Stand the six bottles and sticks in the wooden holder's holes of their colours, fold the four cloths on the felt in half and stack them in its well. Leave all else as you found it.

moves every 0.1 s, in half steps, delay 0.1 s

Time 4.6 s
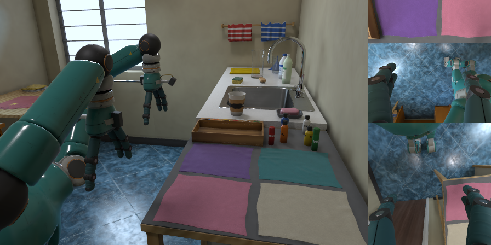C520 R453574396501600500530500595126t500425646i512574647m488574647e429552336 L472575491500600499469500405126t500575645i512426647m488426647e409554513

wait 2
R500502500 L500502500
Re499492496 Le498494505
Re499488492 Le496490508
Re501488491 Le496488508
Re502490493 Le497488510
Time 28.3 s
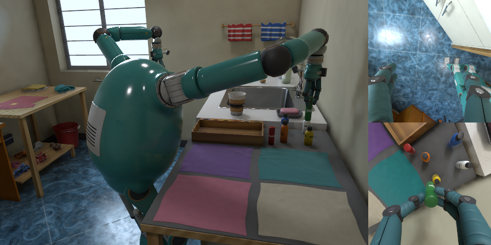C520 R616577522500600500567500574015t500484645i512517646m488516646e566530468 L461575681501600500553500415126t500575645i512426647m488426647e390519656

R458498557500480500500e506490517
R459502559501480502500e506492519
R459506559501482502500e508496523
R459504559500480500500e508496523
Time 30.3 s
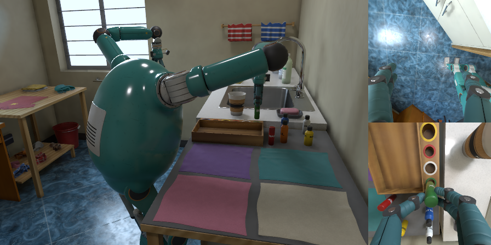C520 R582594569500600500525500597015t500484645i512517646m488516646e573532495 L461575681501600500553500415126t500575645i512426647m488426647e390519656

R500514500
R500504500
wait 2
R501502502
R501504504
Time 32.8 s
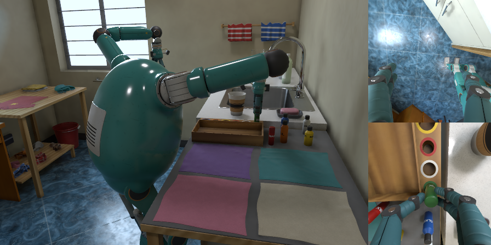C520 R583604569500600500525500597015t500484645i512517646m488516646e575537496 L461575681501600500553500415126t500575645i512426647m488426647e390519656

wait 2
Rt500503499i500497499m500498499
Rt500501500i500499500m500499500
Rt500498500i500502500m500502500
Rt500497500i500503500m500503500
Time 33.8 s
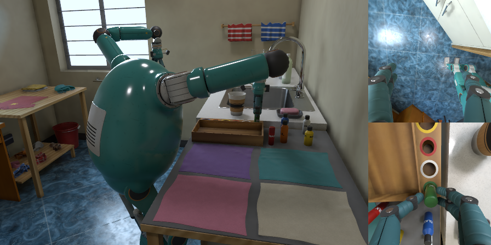C520 R583604569500600500525500597028t500477645i512523647m488522646e575537496 L461575681501600500553500415126t500575645i512426647m488426647e390519656

Rt500498500
hold
R500496500t500499500
R500486500e497488499
R500474500e496482499
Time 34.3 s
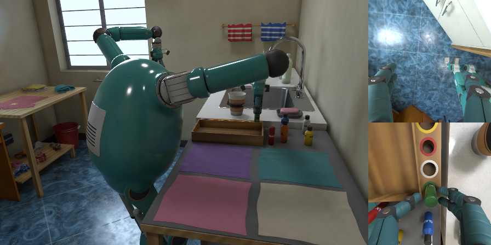C520 R583604569500600500525500597033t500474645i512525647m488525646e575536496 L461575681501600500553500415126t500575645i512426647m488426647e390519656

R500468500
R500468500
R500474500
R500482500
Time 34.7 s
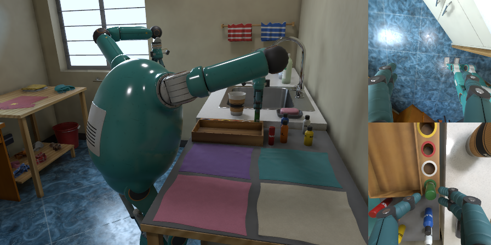C520 R583597569500600500525500597033t500474645i512525647m488525646e574533496 L461575681501600500553500415126t500575645i512426647m488426647e390519656

R500492500
hold
hold
hold
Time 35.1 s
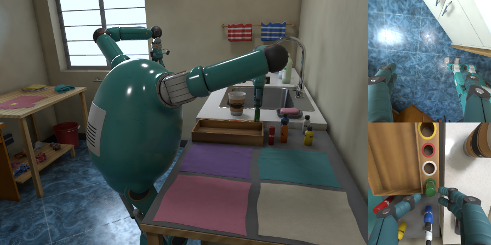C520 R583595569500600500525500597033t500474645i512525647m488525646e574532496 L461575681501600500553500415126t500575645i512426647m488426647e390519656

R513496495t500495500i500506500m500506500
R528492490
R543488483
R552488480t500498500i500502500
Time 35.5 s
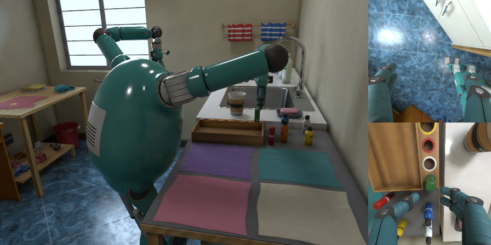C520 R588594567500600500525500597043t500470645i512530647m488530646e574532494 L461575681501600500553500415126t500575645i512426647m488426647e390519656

R560488477
R566490477
R572494475e500500500
R574498475
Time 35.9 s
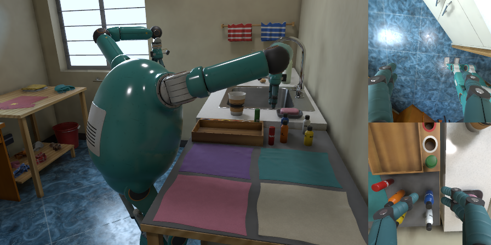C520 R603592562500600500526500597044t500469645i512530647m488530646e574533494 L461575681501600500553500415126t500575645i512426647m488426647e390519656

R576500474
R576506474
R572510475
R568512477
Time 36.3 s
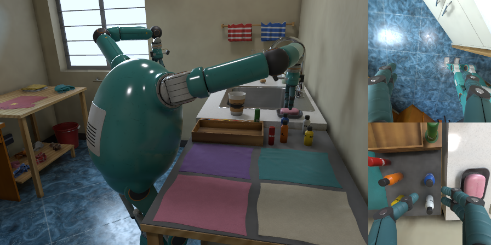C520 R619593556499600500525500597044t500469645i512530647m488530646e575536497 L461575681501600500553500415126t500575645i512426647m488426647e390519656

R562512479
R555514481
R545512484
R534510488499500498500
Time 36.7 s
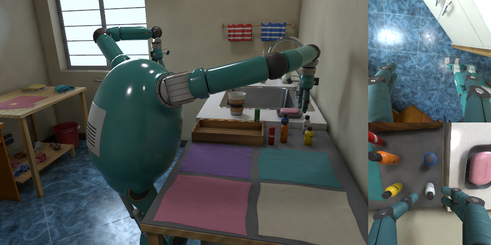C520 R631595552499600500525500597044t500469645i512530647m488530646e576540503 L461575681501600500553500415126t500575645i512426647m488426647e390519656

R520506495
hold
hold
hold
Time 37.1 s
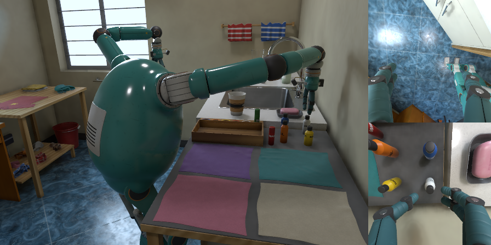C520 R634596551500600500525500597044t500469645i512530647m488530646e576541504 L461575681501600500553500415126t500575645i512426647m488426647e390519656

R502508499
R504516499
R504524499
R502528499
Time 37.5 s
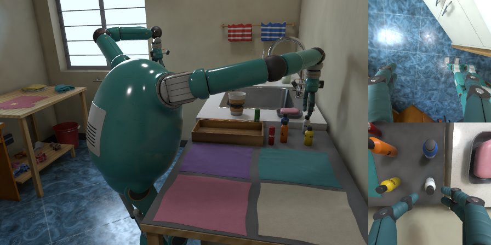C520 R634599551500600500526500597044t500469645i512530647m488530646e576543504 L461575681501600500553500415126t500575645i512426647m488426647e390519656

R500532500
R500534500e501508497
R500534500
R500530500
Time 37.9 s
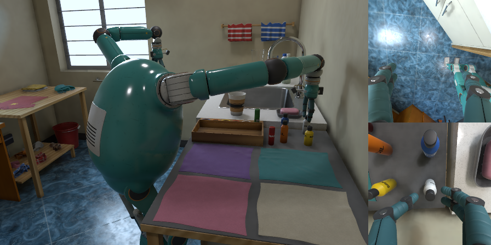C520 R634607551500600500525500597044t500469645i512530647m488530646e577545504 L461576681501600500553500415126t500575645i512426647m488426647e390519656

R500524500
R500520500
hold
R500504500
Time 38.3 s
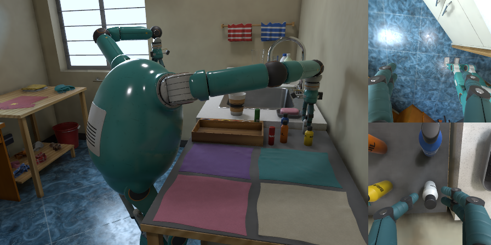C520 R634611551500600500525500597044t500469645i512530647m488530646e577548504 L461575681501600500553500415126t500575645i512426647m488426647e390519656

Rt500504500i500496500m500496500
Rt500505500i500495500
Ri500495500m500496500
Rt500505500i500495500m500496500
Rt500505500i500495500m500496500
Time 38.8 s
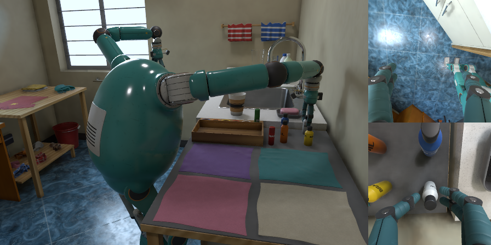C520 R634611551500600500525500597036t500473645i512526647m488527646e577548504 L461575681501600500553500415126t500575645i512426647m488426647e390519656

Rt500505500i500495500m500496500
Rt500505500i500495500m500496500
Rt500505500i500495500m500496500
Rt500499500i500499500m500496500
